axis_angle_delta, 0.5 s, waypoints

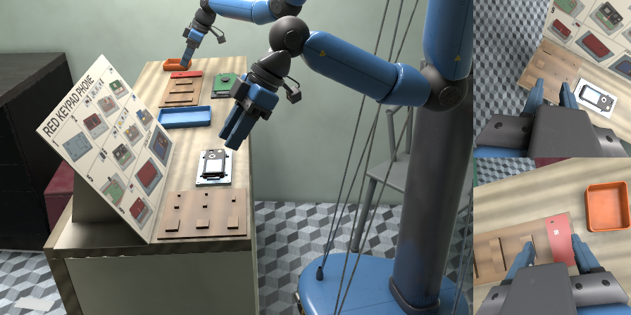R 497 -663 74, 48 -13 -87, -27 -96 -1, 66. L 487 178 172, 57 6 -82, 11 -99 1, 30. Base. Camera 608 967 592, -14 -85 -50, -98 20 -6

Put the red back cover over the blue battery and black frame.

right position: 1.0 -1.8 -2.4; rotation: 0.01 0.25 0.97 3.4
left position: -2.4 13.8 -0.1; rotation: 0.03 -0.01 1.00 16.2
base: 0.0 0.0 0.0
